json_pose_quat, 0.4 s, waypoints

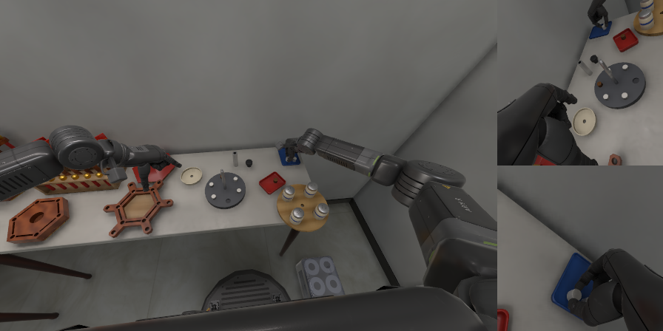R 598 -245 43, 0 0 -100, 100 2 0, 4, tips 15 33 124, 15 61 125, 7 44 65, -10 41 57, -21 40 52. L 422 225 204, 0 0 -100, -69 72 0, 72, tips 15 12 123, 15 -106 124, 6 -44 75, -10 -40 66, -22 -39 60. Base. Head -6 50. Camera 73 -7 654, 63 -6 -78, -10 -99 0
{"right": {"position": [0.598, -0.245, 0.043], "rotation": [0.002, 0.700, 0.714, 0.000], "gripper": 0.004, "thumb": [0.015, 0.033, 0.124], "index": [0.015, 0.061, 0.125], "middle": [0.007, 0.044, 0.065], "ring": [-0.010, 0.041, 0.057], "little": [-0.021, 0.040, 0.052]}, "left": {"position": [0.422, 0.225, 0.204], "rotation": [0.000, -0.372, 0.928, 0.000], "gripper": 0.072, "thumb": [0.015, 0.012, 0.123], "index": [0.015, -0.106, 0.124], "middle": [0.006, -0.044, 0.075], "ring": [-0.010, -0.040, 0.066], "little": [-0.022, -0.039, 0.060]}, "base": [0.000, 0.000, 0.000], "head": [-0.100, 0.876]}

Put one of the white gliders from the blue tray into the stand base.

{"right": {"position": [0.549, -0.230, 0.063], "rotation": [0.001, 0.665, 0.747, 0.001], "gripper": 0.000, "thumb": [0.016, 0.043, 0.121], "index": [0.017, 0.051, 0.122], "middle": [0.007, 0.044, 0.063], "little": [-0.021, 0.042, 0.051]}, "left": {"position": [0.423, 0.225, 0.203], "rotation": [-0.003, -0.379, 0.925, -0.003], "index": [0.015, -0.105, 0.124], "little": [-0.021, -0.039, 0.060]}, "head": [-0.099, 0.874]}
